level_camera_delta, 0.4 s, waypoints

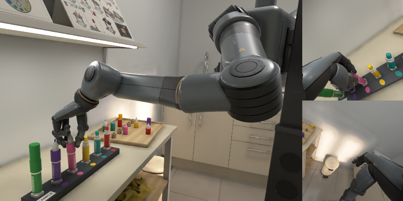R 446 76 1306, 0 100 0, -70 0 71, 96, tips 17 -13 122, 29 106 123, 6 107 125, -18 107 121. L -220 244 594, 1 100 -1, 96 -1 -28, 13, tips 17 -32 123, 25 -59 123, 6 -65 124, -13 -40 63. Base. Camera 358, 1 18 98, 100 -4 0

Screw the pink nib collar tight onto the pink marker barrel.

R500500500499499500500 L500500499501584499487t503472488i499513495m500517493r500499496 B500500500
